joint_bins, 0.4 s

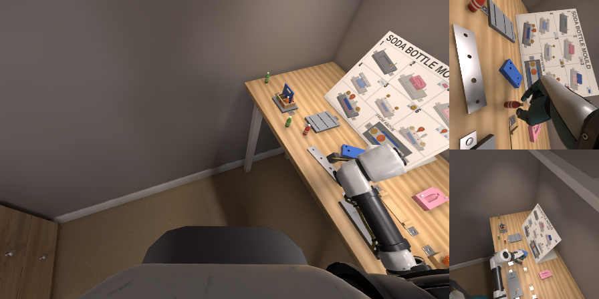R joints -12 38 120 -8 -85 32, 353 -472 56, -15 -43 -89, 91 -42 5, 8, tips 15 30 124, 15 63 126, 7 44 74, -10 41 66, -21 39 60. Torso joints 425. Base. Camera 62 -5 615, 55 1 -83, 1 -100 0

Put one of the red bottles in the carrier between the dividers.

128 128 128 128 128 128 1 128 132 128 129 123 128 128 128 128 128 128 128 128 128 128 128 128 128 128
